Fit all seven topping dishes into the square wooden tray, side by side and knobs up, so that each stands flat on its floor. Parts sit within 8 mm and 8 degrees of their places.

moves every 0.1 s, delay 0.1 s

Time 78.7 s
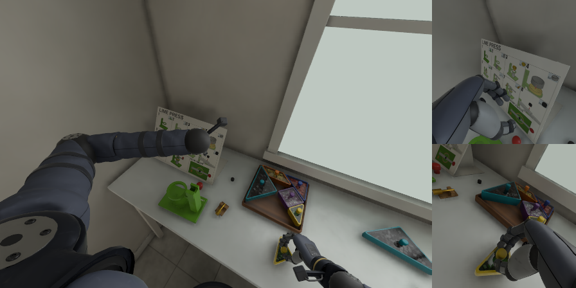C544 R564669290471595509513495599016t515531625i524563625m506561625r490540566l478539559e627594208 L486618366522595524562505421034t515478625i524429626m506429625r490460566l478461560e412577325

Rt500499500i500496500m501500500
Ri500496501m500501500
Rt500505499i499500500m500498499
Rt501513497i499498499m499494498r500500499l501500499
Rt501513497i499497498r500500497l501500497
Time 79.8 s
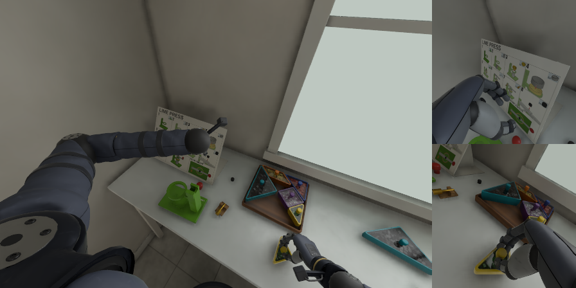C544 R564669290471595509513495599013t516533624i523561625m507560625r490540560l479539554e627594208 L486618366522595524562505421034t515478625i524429626m506429625r490460566l478461560e412577325

R500491500r500501497l500501498
R501483500
R500475500
R500467501t500513496i499494498m499493497r500501499l500501499
R500460501t500515495i499493498m499492497
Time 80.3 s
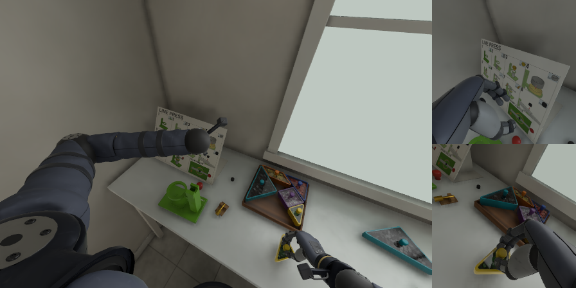C544 R564658291471595509513495599012t516533624i523561625m506560625r490541557l478541552e630589208 L486618366522595524562505421034t515478625i524429626m506429625r490460566l478461560e411577325

R501461507500505500500t500517494i499492497m499491496r500501499l500501499e507486505
R504471517500511500500t501518494r500501499e502498513
R505482523500516500500m500491496e497510518
R505490526500518500500
R506494527500518500500
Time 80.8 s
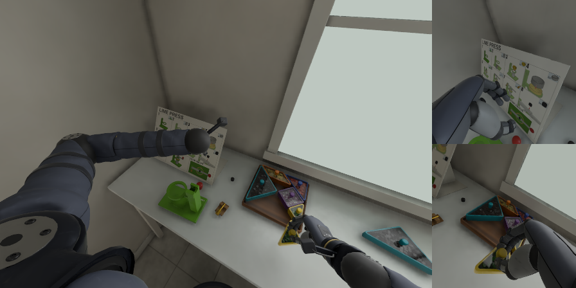C544 R566644300474595515535495594012t515533624i524560625m506560625r490543556l478541551e630590215 L486618366522595524562506421034t515478625i524429626m506429625r490460566l478461560e412577325

R506496526500518500500
R506496526500518500500
R506496526500518499500
R505496526500518499500
R505495527500518500500e484512530
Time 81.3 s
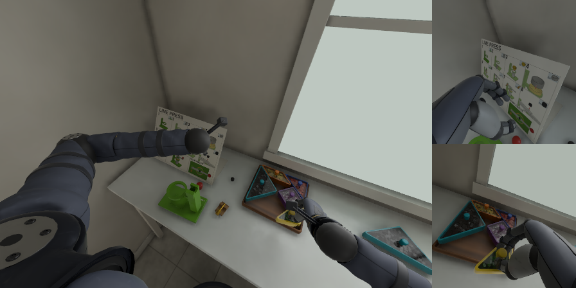C544 R570642315481595523565495576012t515533624i524560625m506560625r490543556l478541551e622600229 L486618366522595524562506421034t515478625i524429626m506429625r490460566l478461560e411577325

R506495527500518500500e484509530
R506495526500518499500e482510530
R505497526500518499500e480510529
R505497527500518500500e479507529
R506498526500518500500
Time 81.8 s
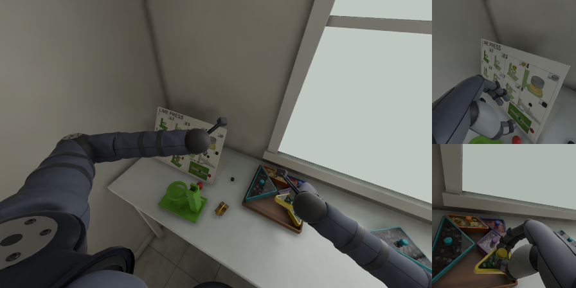C544 R573640330489595528587495549012t515533624i524560625m506560625r490543556l478541551e611605246 L486618366522595524562506421034t515478625i524429626m506429625r490460566l478461560e412577325

R506499526500518500500
R505501526500518499500
R505504526500518499500
R505507526501518500500
R506510527501518500500
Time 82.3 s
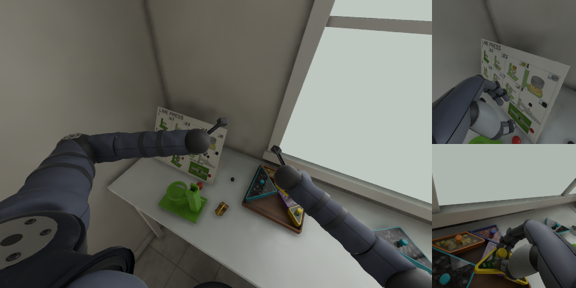C544 R577642345500595530599495516012t515533624i524560625m506560625r490543556l478541551e597607260 L486618366522595524562506421034t515478625i524429626m506429625r490460566l478461560e412577325

R506512526500517500500e473495527
R505512525500517500500e472492527
R504511522500515499500e473492524
R504508517500512499500
R503505511501508500500
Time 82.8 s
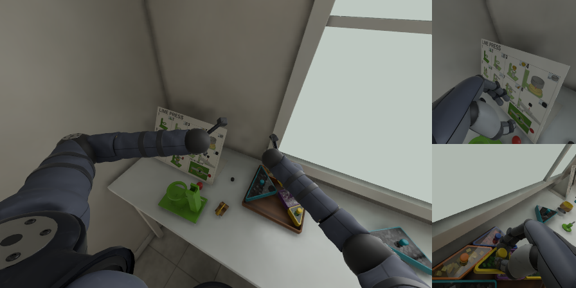C544 R580648358509595528599494487012t515533624i524560625m506560625r490543556l478541551e583603274 L486618366522595524562505421034t515478625i524429626m506429625r490460566l478461560e412577325

hold
R501500500500500500500t500514495i499494498m500492497
Rt499512496i499495498m500493497
hold
R499501500499498500500
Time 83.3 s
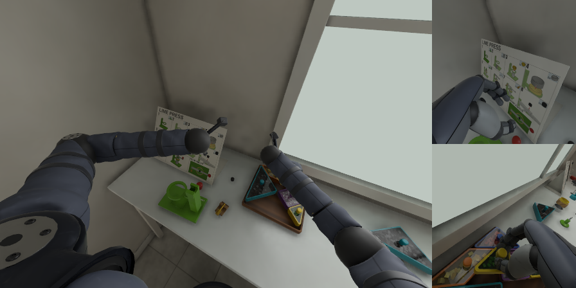C544 R580648359510595529599495484012t515533624i524560625m506560625r490543556l478541551e581603275 L486618366522595524562506421034t515478625i524429626m506429625r490460566l478461560e411577325

R498505501498494502500
R499509500498494502500
R500513499498497501500
R499516500
R499517500
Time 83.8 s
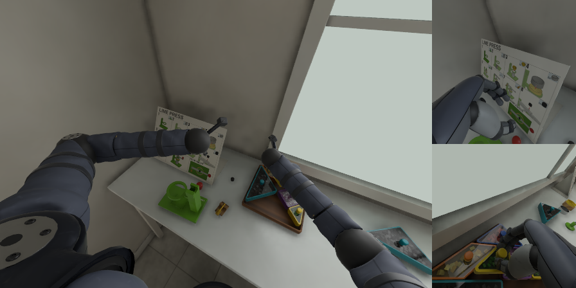C544 R579654359506596526600496491012t515533624i524560625m506560625r490543556l478541551e580604274 L486618366522595524562506421034t515478625i524429626m506429625r490460566l478461560e411577325

R500517500t501514496i499494499m500492497
R500517500t501516495i499493498m500491496
R500516499t501518494i498492497m499490496
R500515499
R500513499
